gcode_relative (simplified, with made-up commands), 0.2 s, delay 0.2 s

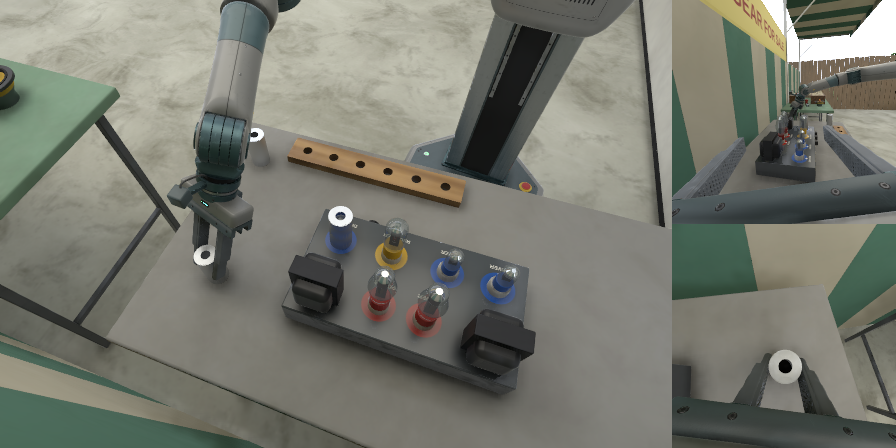R 871 -405 51, 45 -9 -89, -20 -98 0, 42. L 660 340 253, 32 -94 -7, -94 -33 11, 128. Base. Camera 1045 -39 701, -47 -25 -85, -44 90 -2

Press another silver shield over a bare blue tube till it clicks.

T1 G91 G1 X-0.5 Y-0.5 Z35.0 A0.0 B0.0 C0.0 S31.6
